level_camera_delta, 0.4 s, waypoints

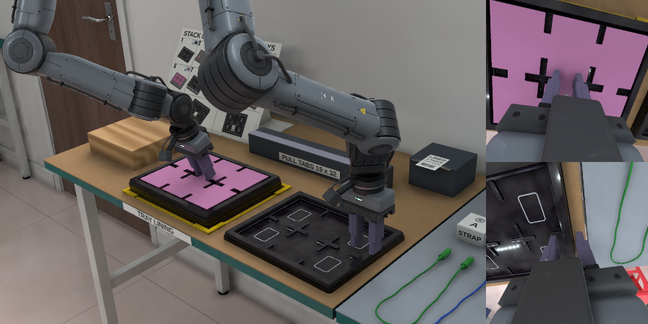R 197 684 1050, 0 100 0, 69 0 -72, 32. L -140 681 1407, 24 94 25, 71 0 -70, 26. Base. Camera 732, -3 42 90, 100 7 0

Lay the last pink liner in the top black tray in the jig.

R500500500 L500507500500500500515 B500500500
